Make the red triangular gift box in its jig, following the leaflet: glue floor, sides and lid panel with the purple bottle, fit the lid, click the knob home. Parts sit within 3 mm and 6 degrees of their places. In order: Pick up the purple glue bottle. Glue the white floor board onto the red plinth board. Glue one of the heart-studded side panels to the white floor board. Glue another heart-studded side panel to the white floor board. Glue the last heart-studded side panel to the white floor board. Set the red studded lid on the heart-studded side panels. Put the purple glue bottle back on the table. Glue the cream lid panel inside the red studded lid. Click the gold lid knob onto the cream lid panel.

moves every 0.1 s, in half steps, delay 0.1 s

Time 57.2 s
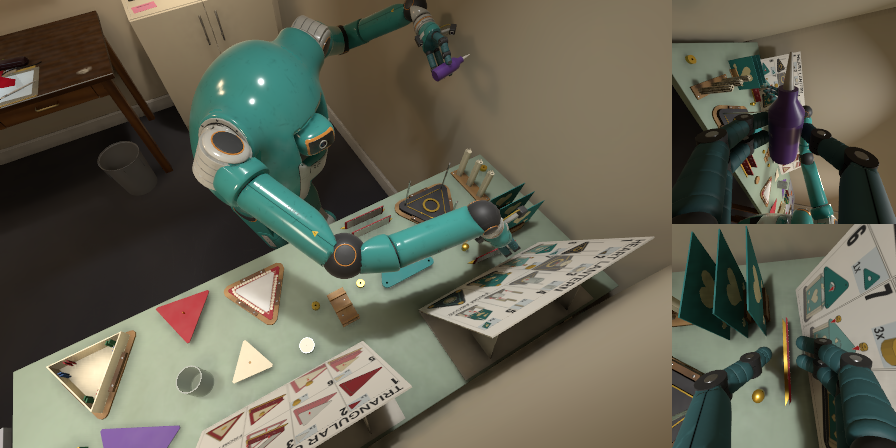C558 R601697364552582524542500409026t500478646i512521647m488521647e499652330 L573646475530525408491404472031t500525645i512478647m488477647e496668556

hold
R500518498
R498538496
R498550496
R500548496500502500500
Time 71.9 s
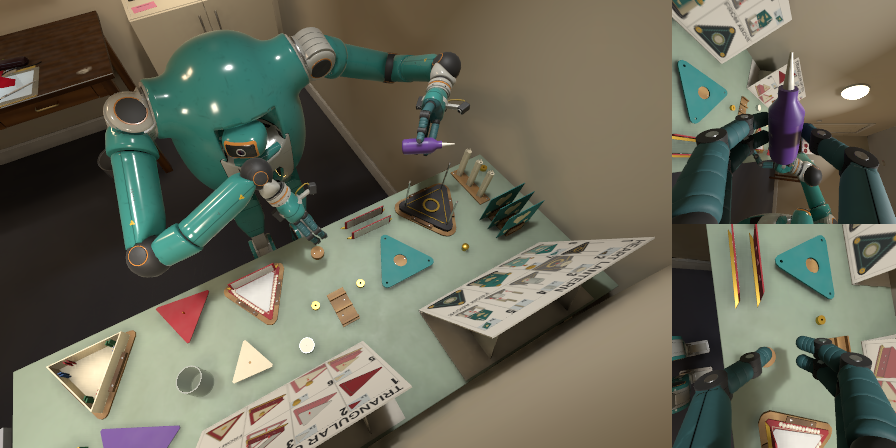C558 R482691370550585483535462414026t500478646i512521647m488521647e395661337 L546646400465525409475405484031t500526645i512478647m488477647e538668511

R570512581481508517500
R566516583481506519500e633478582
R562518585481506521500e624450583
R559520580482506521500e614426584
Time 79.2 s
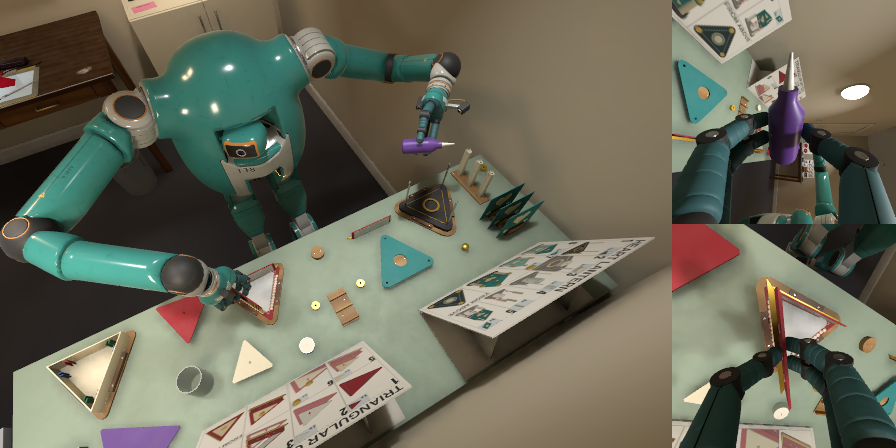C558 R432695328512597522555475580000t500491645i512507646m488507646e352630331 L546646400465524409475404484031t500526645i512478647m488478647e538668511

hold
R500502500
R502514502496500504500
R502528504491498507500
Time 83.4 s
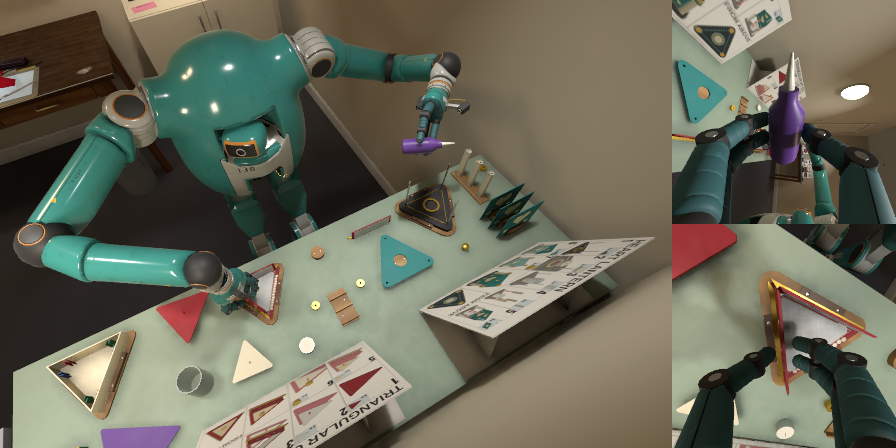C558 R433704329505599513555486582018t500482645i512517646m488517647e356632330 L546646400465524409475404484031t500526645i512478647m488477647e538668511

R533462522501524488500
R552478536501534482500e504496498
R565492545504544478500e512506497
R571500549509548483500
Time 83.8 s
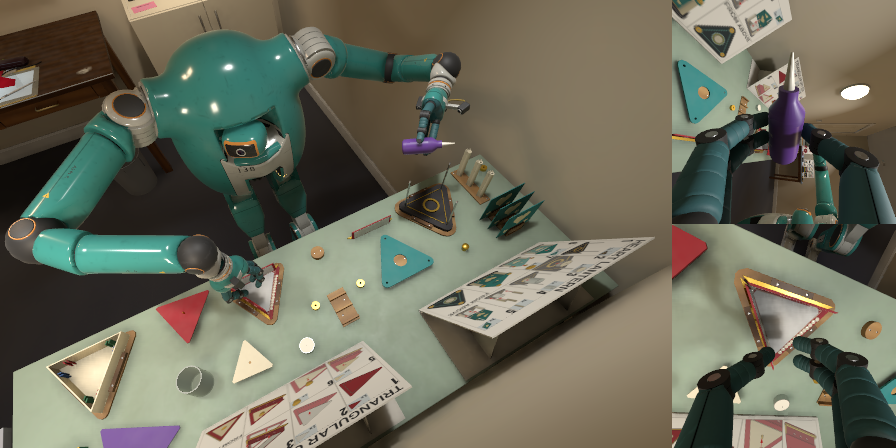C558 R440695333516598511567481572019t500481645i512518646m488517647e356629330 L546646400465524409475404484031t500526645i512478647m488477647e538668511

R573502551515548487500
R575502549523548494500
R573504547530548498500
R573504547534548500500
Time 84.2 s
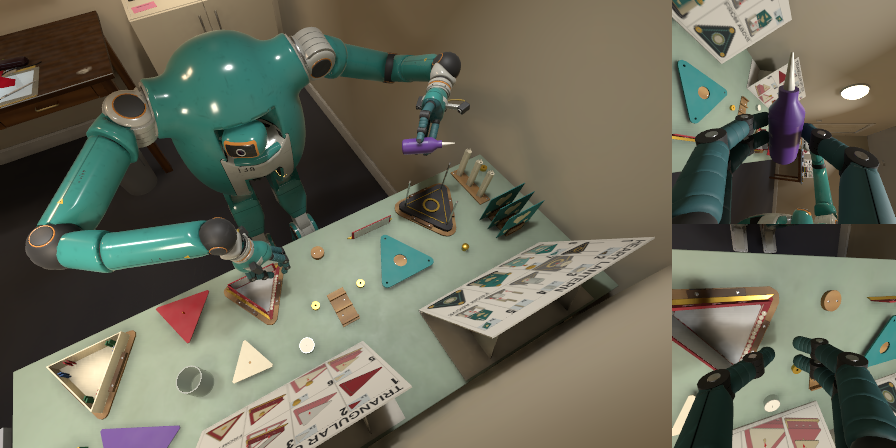C558 R455695344528595513586469541019t500481645i512518646m488518647e365634328 L546646400465525409475404484031t500526645i512478647m488477647e538668511

R573504547536548501500
R573502549534548502500e558522502
R573502549532548504500e560518504
R573502549530548506500e562520506
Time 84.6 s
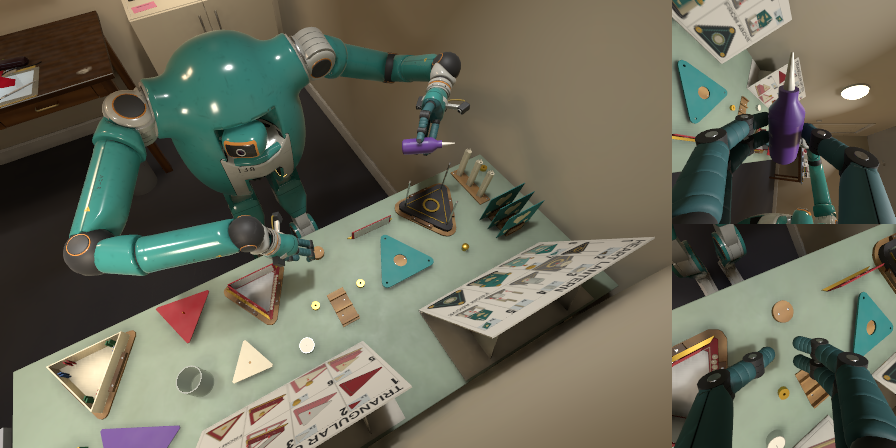C558 R471696354534591525594465500019t500481645i512518646m488518647e378640328 L546646400465525409475405483031t500526645i512478647m488477647e538668511

R573504549530550508500e563522510
R575504549530550508500e565520515
R575502549528550508500
R575502551526552508500
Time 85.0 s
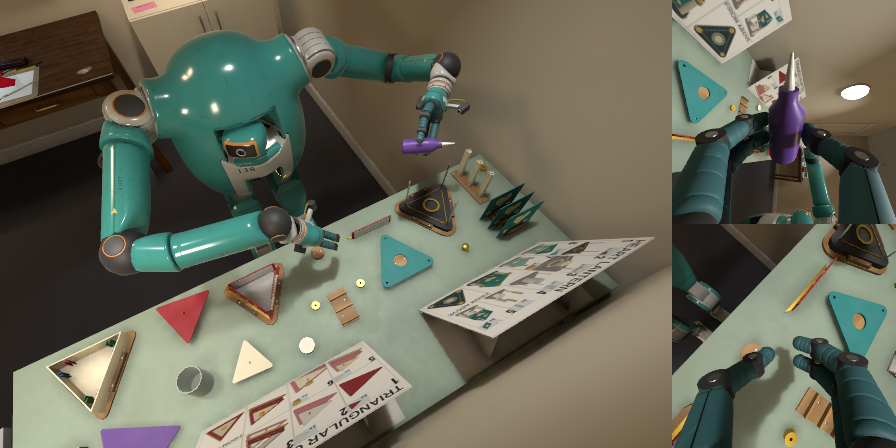C558 R487696365539587531588475460019t500481645i512518646m488518647e392644330 L546646400465525409475404484031t500526645i512478647m488477647e538668511

R575502551526552508500
R575502551524552506500
R571504551520550505500
R561502544518544503500
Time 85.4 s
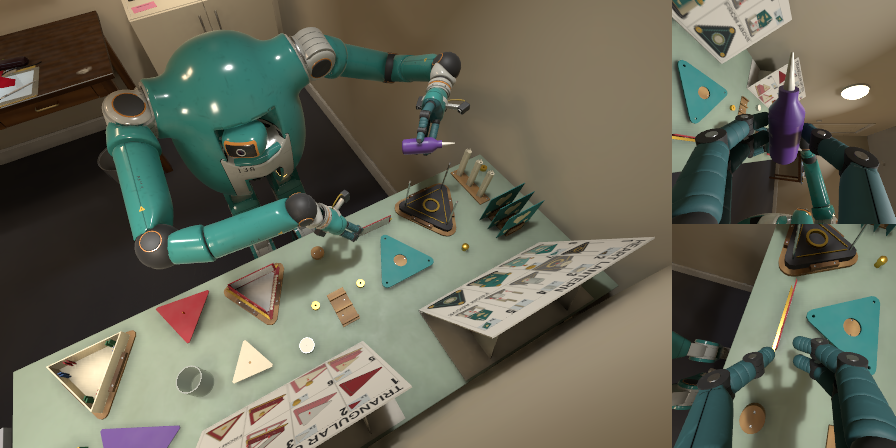C558 R504696376546583531567491427019t500481645i512518646m488518647e406648336 L546646400465525409475404484031t500526645i512478647m488477647e538668511

R548502535514536503500
R527500518508520501500
R510500507502506500500
hold
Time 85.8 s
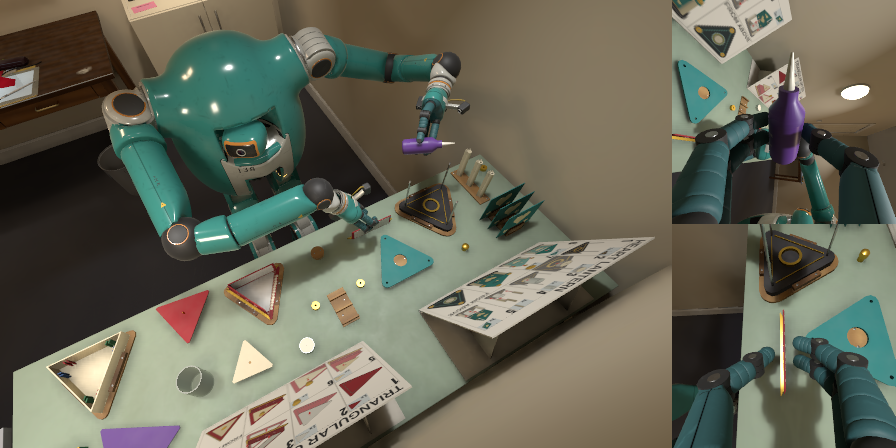C558 R514697384551582527547500412019t500481645i512518646m488518647e415651341 L546646400465525409475404484031t500526645i512478647m488477647e538668511

hold
R502516502e500502500
R504532504500502500500 Li500510497
R506542506
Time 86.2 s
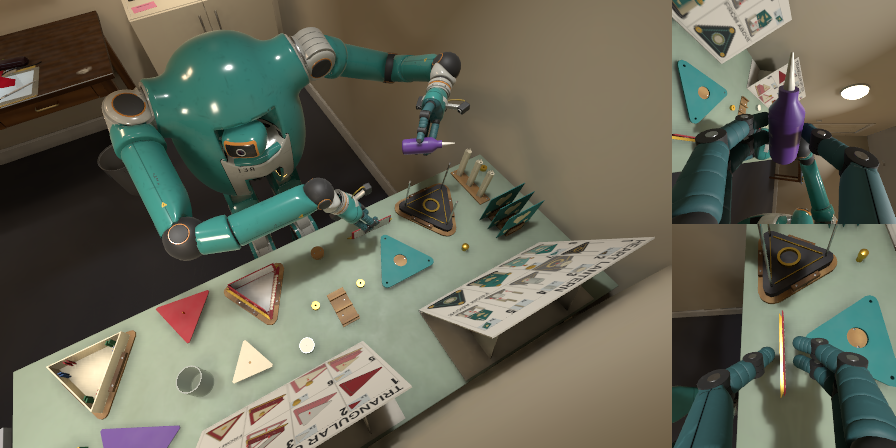C558 R514698384551582527546500411019t500481645i512518646m488518647e415651341 L546646400465524409475404484031t500526645i512478647m488477647e538668511

R505544508
R506542506
R506536506
R506528502
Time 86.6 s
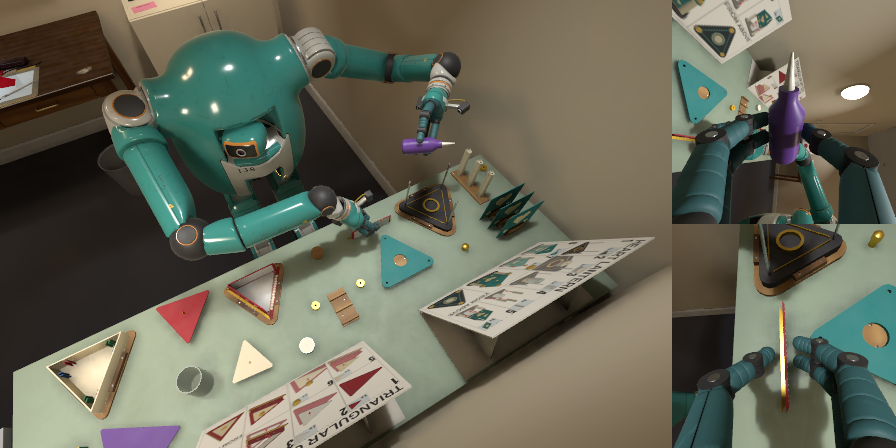C558 R516707385551582526546500411019t500481645i512518646m488518647e416656344 L546646400465524409475404484031t500526645i512478647m488477647e538668511

R504522502
R504514502
R502510500
hold
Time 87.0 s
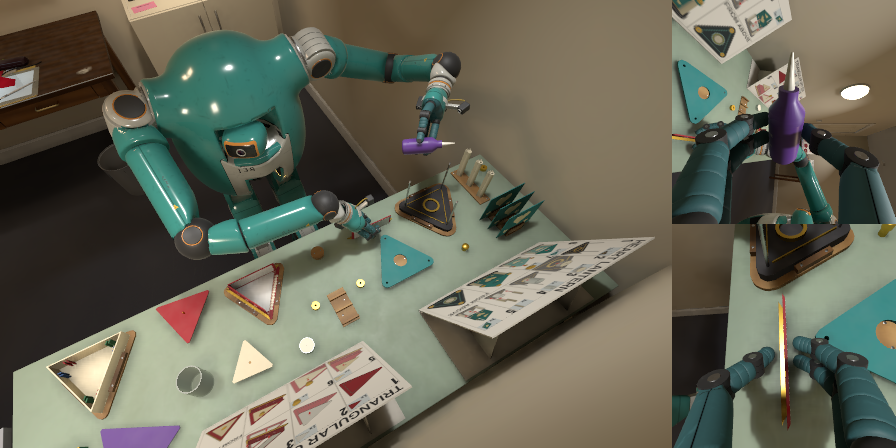C558 R517712386551582526546500411019t500481645i512518646m488518647e417658345 L546646400465525409475404484031t500526645i512478647m488477647e538668511

R500502500
hold
hold
R500498500
R498496498t500504500i500496500m500495500
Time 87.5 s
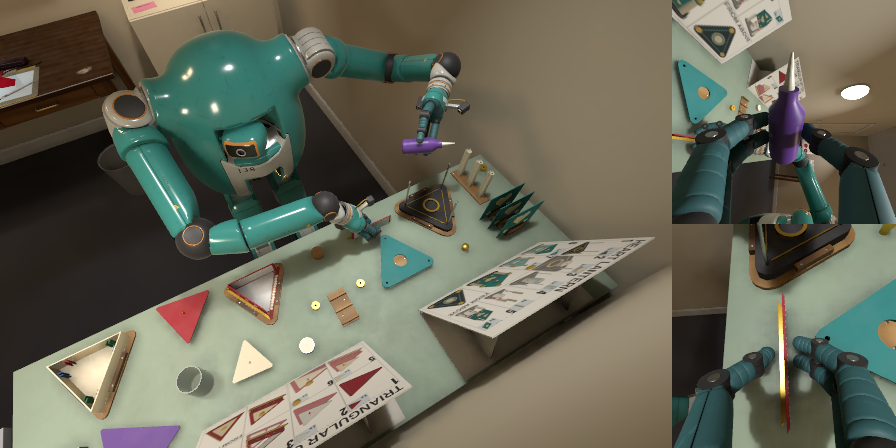C558 R517713386551582526546500411019t500481645i512518646m488518647e417659346 L546646400465524409475404484031t500526645i512478647m488477647e538668511

Ri500495500
R500498500t500505500m500494500
Rt500505500i500495500m500494500
Rt500505500i500495500m500494500
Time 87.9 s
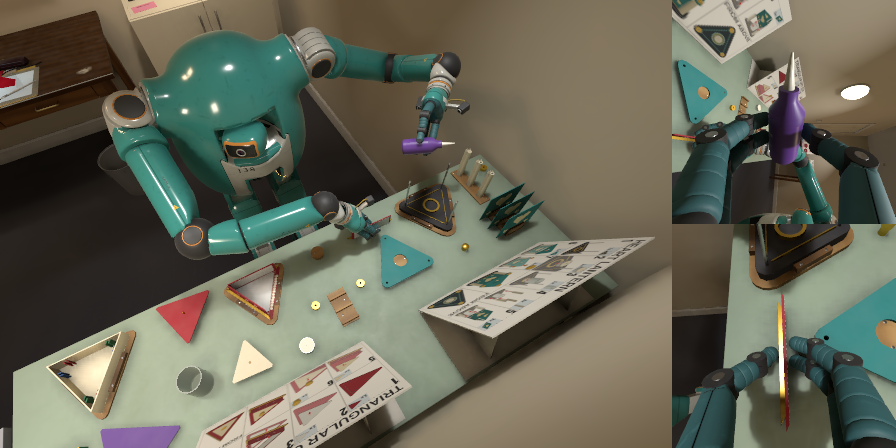C558 R517712386551582526546500411010t500486645i512513646m488512647e416658345 L546646400465524409475404484031t500526645i512478647m488477647e538668511

Rt500505500i500495500m500494500
Rt500505500i500495500m500494499
Rt500502500i500495500
Rt500502499i500499499m500497499
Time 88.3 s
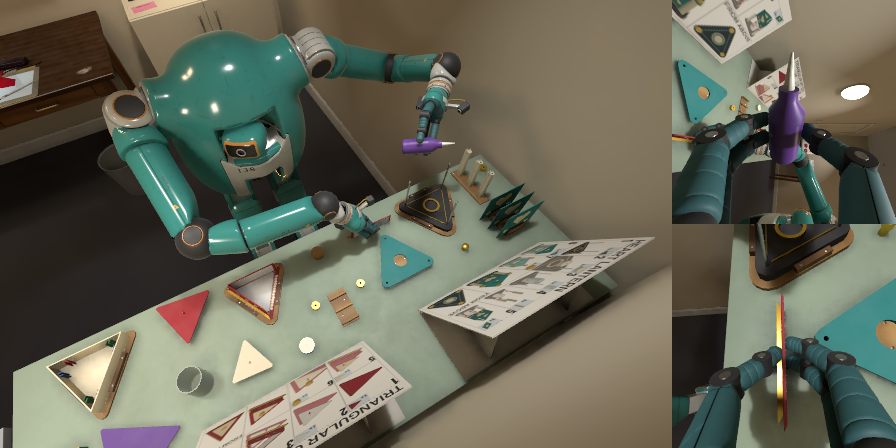C558 R517712386551582526546500411000t500490646i512508647m488507647e417658345 L546646400465524409475404484031t500526645i512478647m488477647e538668511

Rt500505497i500497498m500495498
Rt500509496i500495497m500493497
hold
Ri500494498m500493497
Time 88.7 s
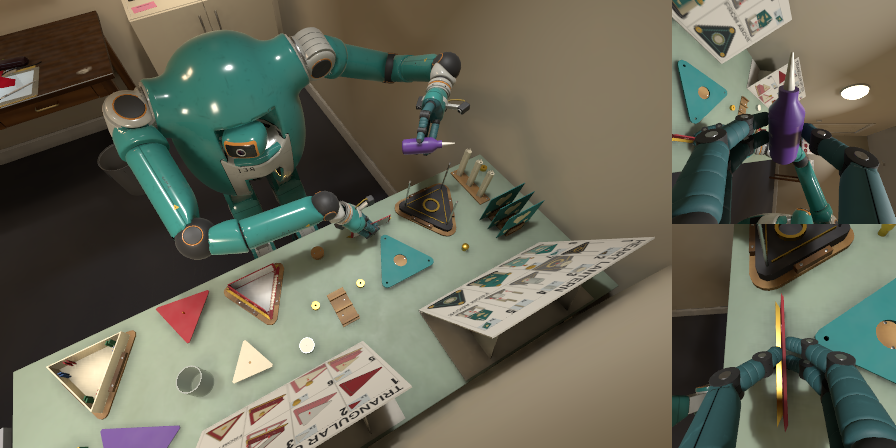C558 R517712386551582526546500411000t500491645i512508646m488506647e417658345 L546646400465524409475404484031t500526645i512478647m488477647e538668511

hold
hold
R500488500
R500474500
R500456498
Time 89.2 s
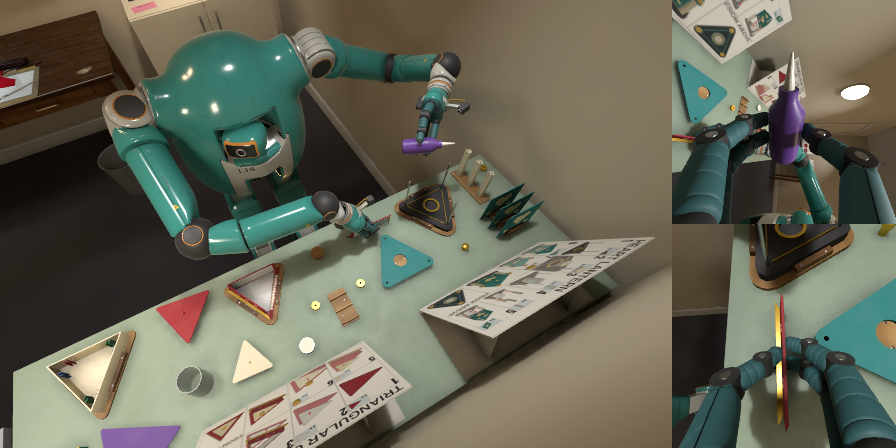C558 R517711386551582526546500411000t500491645i512508647m488506647e417658345 L546646400465524409475404484031t500526645i512478647m488477647e538668511

R498446498500496500500e501466486
R492444495500486500500e497462484
R487450489500476500500
R479466482502462500500
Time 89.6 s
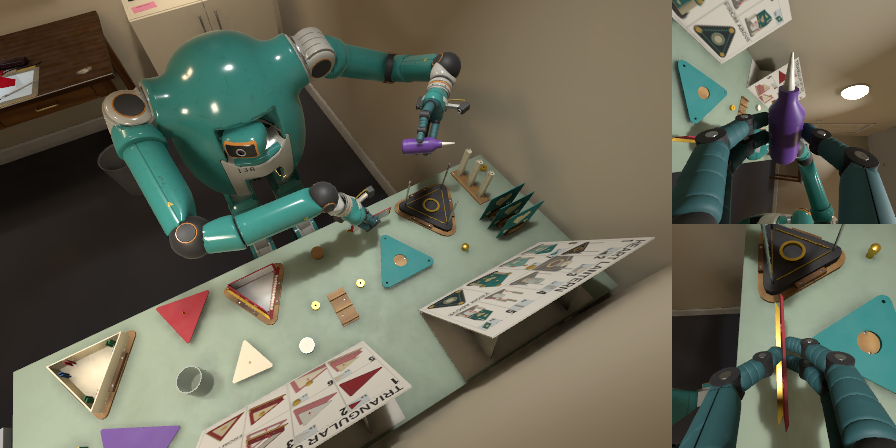C558 R516701385550582528549500413000t500491645i512508647m488506647e417652343 L546646400465524409475404484031t500526645i512478647m488477647e538668511

R476478476502452500500
R474486476502446498500
R472488476502444498500
R471490478502444498500
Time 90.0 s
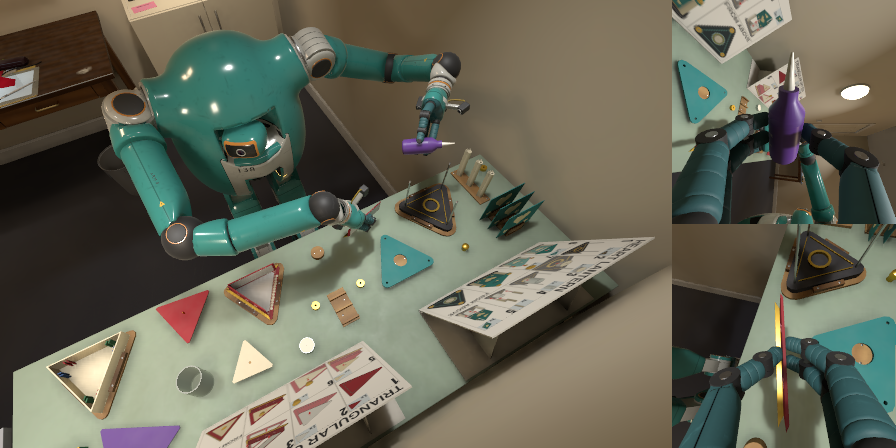C558 R511695381538581544575501434000t500491645i512508647m488506647e415649341 L546646400465524409475404484031t500526645i512478647m488477647e538668511

R471490478502442498500
R469492480502442500500
R465492482502444500500
R463494483502442498500
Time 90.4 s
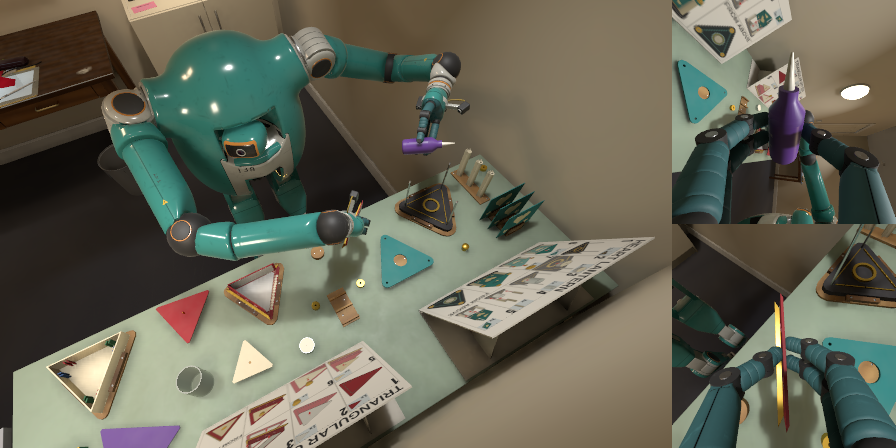C558 R504693377518580558595501470000t500491645i512508647m488506647e419648343 L546646400465525409475404484031t500526645i512478647m488477647e538668511

R461496483500442498500
R459496485500444500500
R459496487502444500500
R459498487502444500500
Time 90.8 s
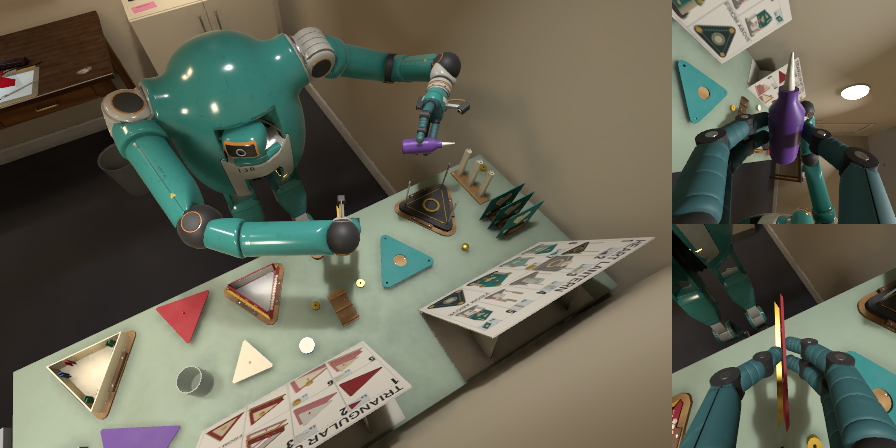C558 R495691373493579561599500512000t500491645i512508647m488506647e425645346 L546646400465525409475404484031t500526645i512478647m488477647e538668511

R459498487500442498500e523480514
R457496487500442498500e520472507
R459496489502442500500e518462505
R459496489502444500500e516456503
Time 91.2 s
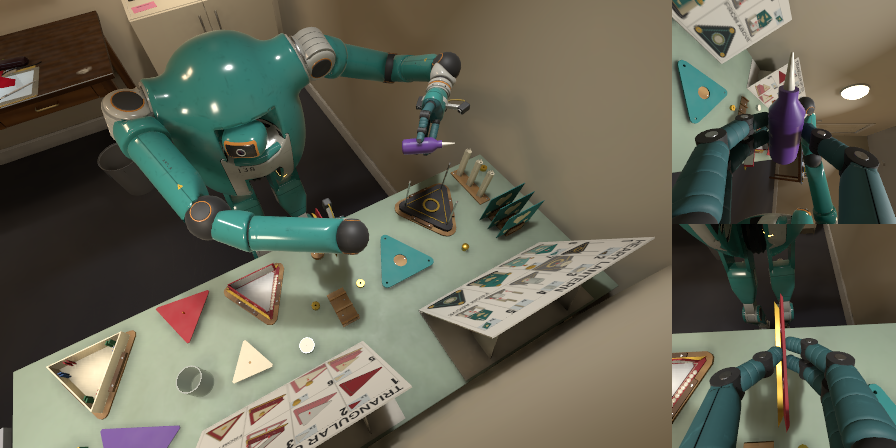C558 R485691370469578554586498551000t500491645i512508647m488506647e429641348 L546646400465525409475404484031t500526645i512478647m488477647e538668511

R461496487502444498500e512452503
R463496483502442498500e514448507
R469500482502442500500e517452511
R475500478500444498500e517458513
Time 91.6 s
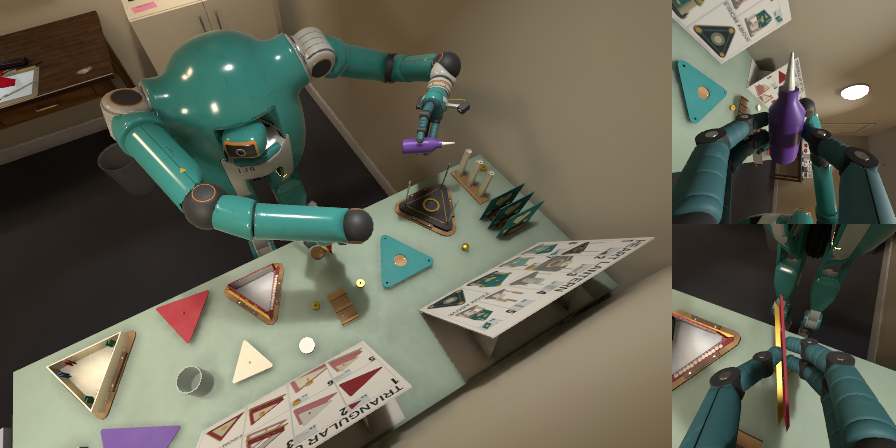C558 R476690367450578538557496582000t500491645i512508647m488506647e432631349 L546646400465524409475404484031t500526645i512478647m488477647e538668511

R480500477500444498500e515460515
R484500475502444498500e513464515
R484504475502442500500e511468511
R484500473502442500500e504466506
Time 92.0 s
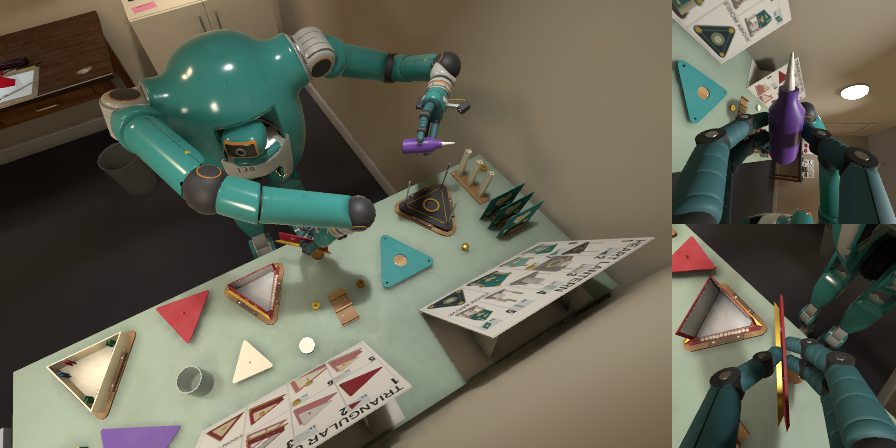C558 R471690361439578516519495598000t500491645i512508647m488506647e435622352 L546646400465525409475404484031t500526645i512478647m488477647e538668511

R482500473502444498500
R482502473502444498500
R482502475502442498500
R482500475500444498500e483472487
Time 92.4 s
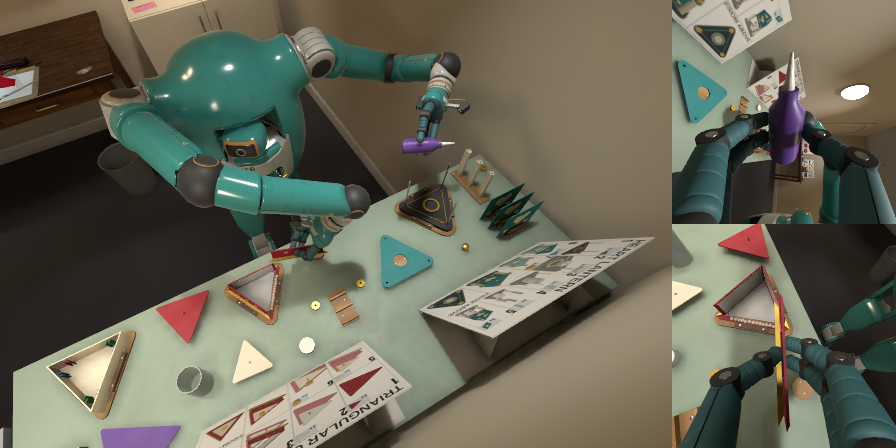C558 R467691355438578491477493597000t500491645i512508647m488506647e435617352 L546646400465524409475404484031t500526645i512478647m488477647e538668511

R482502475500444498500e479468486
R478504474502444498500e473470482
R474504476502444500500 Li500509498m500509498
R471506478502444500500
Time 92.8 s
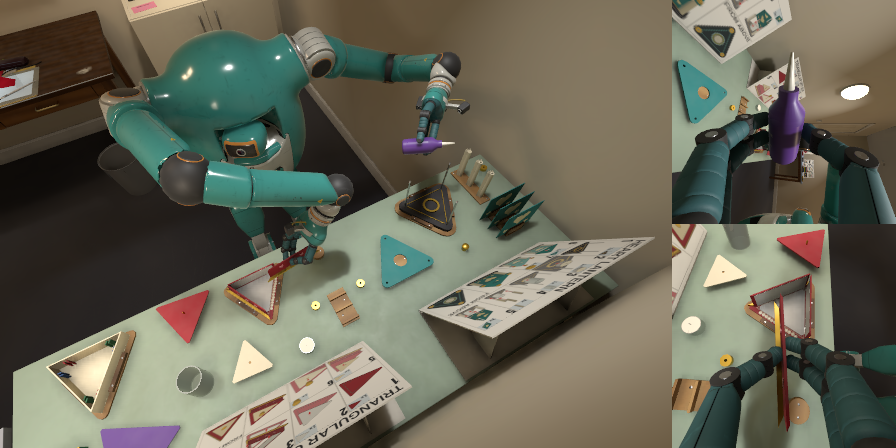C558 R463691348448579468439492579000t500491645i512508647m488506647e430610348 L546646400465524409475404484031t500526645i512478647m488477647e538668511

R469506480502444498500
R465508480502444498500
R465508480502444498500
R465508480502446500500
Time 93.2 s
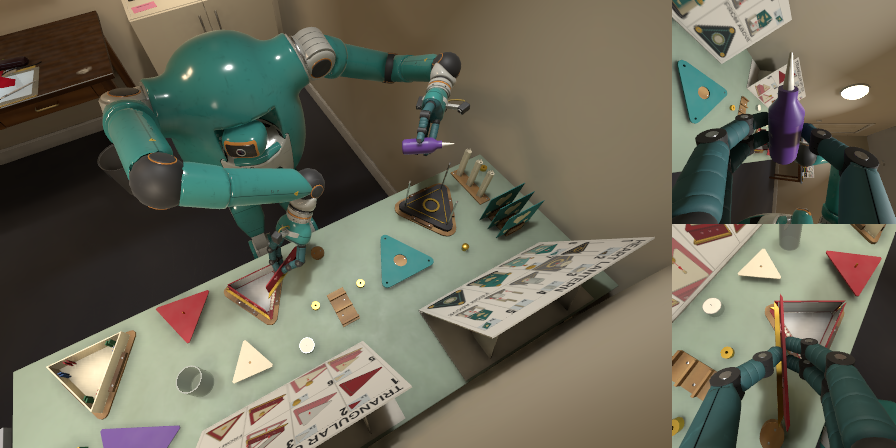C558 R457693343467580451412492547000t500491645i512508647m488506647e421605343 L546646400465524409475404484031t500526645i512478647m488477647e538668511

R467508480502450500500
R473508482502456500500
R479506486500466498500
R488502493500480498500
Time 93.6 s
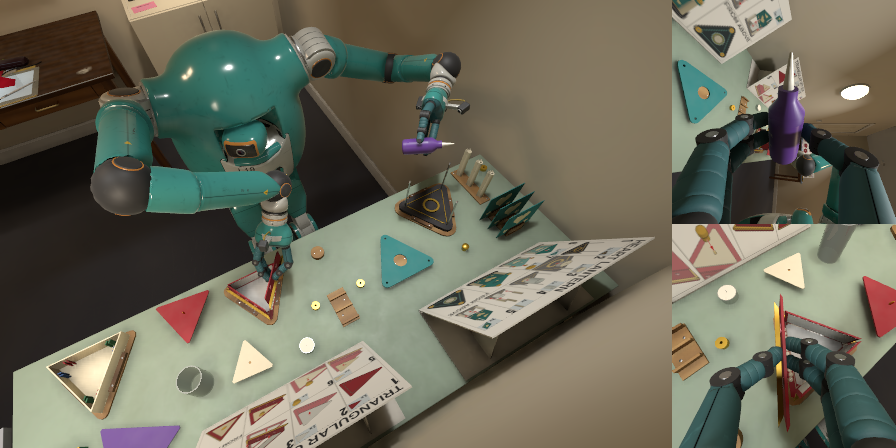C558 R451695339487581443401492511000t500491645i512508647m488506647e410602337 L546646400465524409475404484031t500526645i512478647m488477647e538668511

R496500498
hold
hold
R498514498500502502500
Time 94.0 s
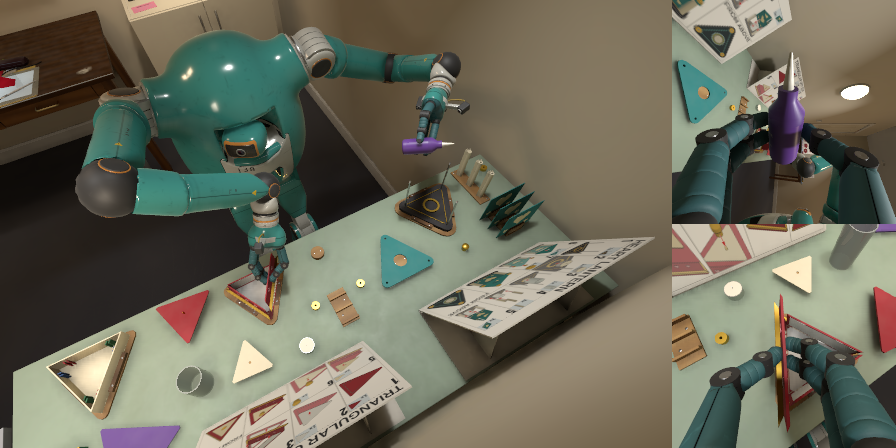C558 R449695338493582443400492502000t500491645i512508647m488506647e406601336 L546646400465524409475404484031t500526645i512478647m488477647e538668511

R494528498
R494540498500502502500
R494542498500504502500
R494536498
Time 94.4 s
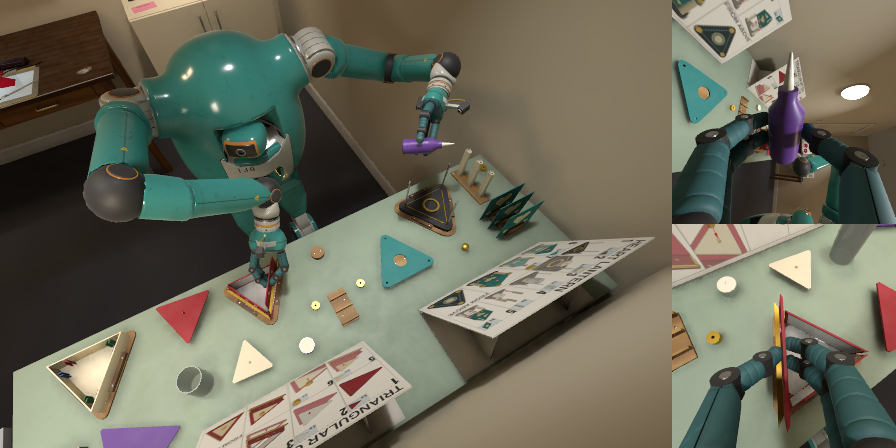C558 R449700338491581443400491503000t500491645i512508647m488506647e408605336 L546646400465525409475404484031t500526645i512478647m488477647e538668511

R494528500
R496520502
R498514500
hold
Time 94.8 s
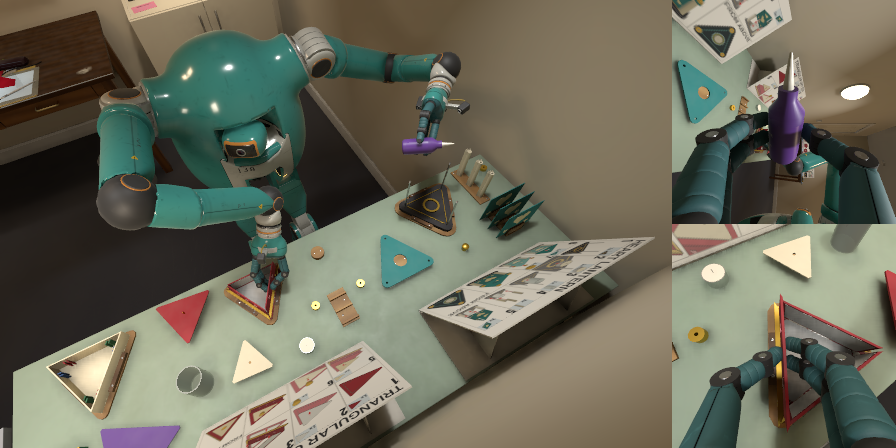C558 R447707337490581443401490504000t500491645i512508647m488506647e410610335 L546646400465525409475404484031t500526645i512478647m488477647e538668511

Ri500493497
hold
hold
R498502500
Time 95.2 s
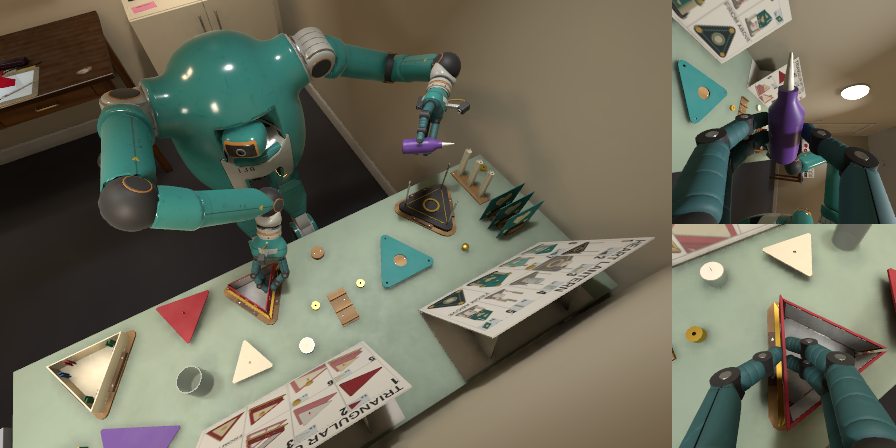C558 R447707337490581443401491504000t500491645i512508646m488506647e410610335 L546646400465525409475404484031t500526645i512478647m488477647e538668511

R498504500
R498504502
R500504502
R500506500
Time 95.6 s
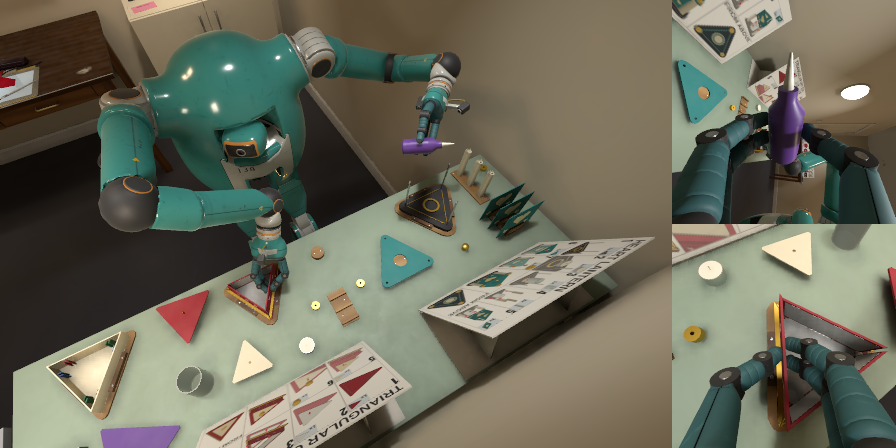C558 R447708337490581443401491504000t500491645i512507646m488506647e410611335 L546646400465524409475404484031t500526645i512478647m488477647e538668511

R500506500
R500508500
R500508500
R500506500
